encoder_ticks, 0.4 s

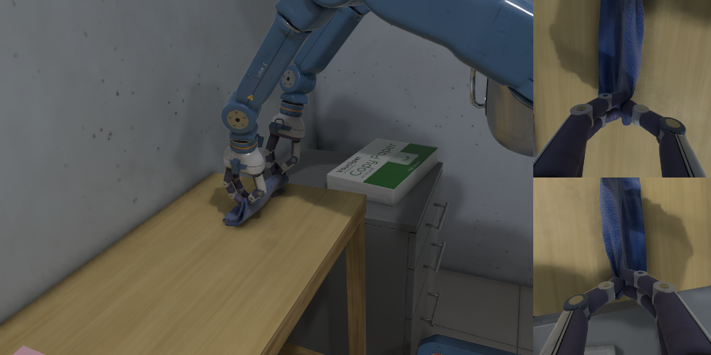R joints 120 -17 79 40 -29 -15, 648 -47 198, 20 24 -95, 98 -7 19, 0, tips 0 -7 145, 12 7 148, -12 8 144. L joints 121 -9 81 28 -28 -17, 653 121 199, 20 -17 -96, -98 1 -21, 0, tips 0 10 144, 12 -4 147, -12 -9 143. Torso joints 700. Camera 156 868 664, 46 -78 -42, -88 -46 -11
3417,1854,2947,2504,1713,1877,0,0,-7,145,12,7,148,-12,8,144,3424,1944,2970,2365,1730,1856,0,0,10,144,12,-4,147,-12,-9,143,700

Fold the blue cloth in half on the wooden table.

3420,1866,3129,3146,1776,1218,0,0,14,133,12,-14,137,-12,-2,139,3443,1917,3138,2841,1898,1387,0,0,-9,134,12,16,136,-12,-1,140,700
